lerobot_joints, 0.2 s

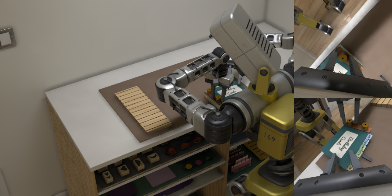R joints 87 67 -98 91 -40 90 -103, 362 -254 54, -42 67 -62, 85 53 0, 37. L joints 87 -4 -83 93 87 -98 25, 329 -105 61, 0 0 -100, 95 30 0, 36. Torso joints 312. Base. Camera -652 1076 1172, 63 -50 -59, -65 -76 -5
{"right_j1.pos": 87.3, "right_j2.pos": 67.3, "right_j3.pos": -98.2, "right_j4.pos": 91.0, "right_j5.pos": -40.0, "right_j6.pos": 89.8, "right_j7.pos": -103.5, "right_grip.pos": 33, "left_j1.pos": 87.2, "left_j2.pos": -4.4, "left_j3.pos": -83.0, "left_j4.pos": 93.2, "left_j5.pos": 87.5, "left_j6.pos": -97.6, "left_j7.pos": 24.7, "left_grip.pos": 33, "t1.pos": 312.3, "forward.pos": 0.0, "left.pos": 0.0, "turn_left.pos": 0.0}

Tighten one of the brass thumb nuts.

{"right_j1.pos": 87.2, "right_j2.pos": 67.3, "right_j3.pos": -98.4, "right_j4.pos": 91.1, "right_j5.pos": -40.3, "right_j6.pos": 89.6, "right_j7.pos": -103.3, "right_grip.pos": 33, "left_j1.pos": 86.6, "left_j2.pos": -4.2, "left_j3.pos": -83.0, "left_j4.pos": 93.4, "left_j5.pos": 86.9, "left_j6.pos": -97.4, "left_j7.pos": 32.1, "left_grip.pos": 33, "t1.pos": 312.1, "forward.pos": 0.0, "left.pos": 0.0, "turn_left.pos": 0.0}
